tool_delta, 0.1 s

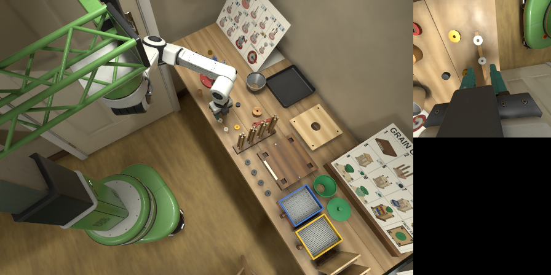R 19 1127 558, -1 100 -1, -87 -1 -49, 34. Base. Camera 1203, -4 93 37, 100 4 0

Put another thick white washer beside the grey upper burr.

R499500531500500500500 B500500500
